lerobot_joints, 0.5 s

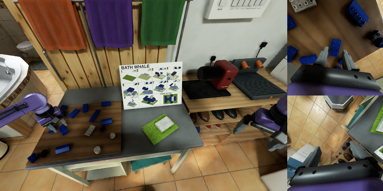R joints 151 96 52 128 43 144 -171, 351 -376 237, 0 0 -100, 50 86 0, 94. L joints 148 85 18 98 -61 -90 88, 437 504 60, 0 0 -100, -78 63 0, 44. Torso joints 760. Base. Camera 132 6 639, 71 5 -70, 7 -100 0
{"right_j1.pos": 151.2, "right_j2.pos": 95.7, "right_j3.pos": 51.7, "right_j4.pos": 128.2, "right_j5.pos": 43.3, "right_j6.pos": 144.2, "right_j7.pos": -170.6, "right_grip.pos": 100, "left_j1.pos": 147.9, "left_j2.pos": 84.8, "left_j3.pos": 18.3, "left_j4.pos": 98.4, "left_j5.pos": -60.6, "left_j6.pos": -90.4, "left_j7.pos": 88.3, "left_grip.pos": 47, "t1.pos": 759.9, "forward.pos": 0.0, "left.pos": 0.0, "turn_left.pos": 0.0}

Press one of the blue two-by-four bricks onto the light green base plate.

{"right_j1.pos": 151.2, "right_j2.pos": 95.7, "right_j3.pos": 51.7, "right_j4.pos": 128.3, "right_j5.pos": 43.3, "right_j6.pos": 144.3, "right_j7.pos": -170.7, "right_grip.pos": 100, "left_j1.pos": 142.8, "left_j2.pos": 81.7, "left_j3.pos": 17.6, "left_j4.pos": 97.3, "left_j5.pos": -61.7, "left_j6.pos": -82.5, "left_j7.pos": 85.2, "left_grip.pos": 47, "t1.pos": 759.9, "forward.pos": 0.0, "left.pos": 0.0, "turn_left.pos": 0.0}
